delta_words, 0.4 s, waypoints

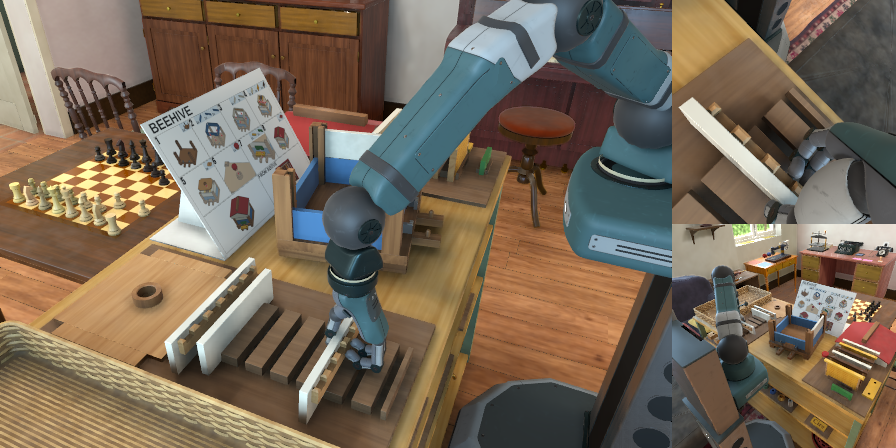R -2 557 562, -55 80 23, 74 60 -31, 13, tips 16 44 121, 23 70 96, 5 74 102. Base. Camera 611, 0 53 85, 100 0 0

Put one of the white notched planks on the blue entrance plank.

R right 2 up 53 away 7 cw 1 close 13t502512495i500498500m500498500 B500500500
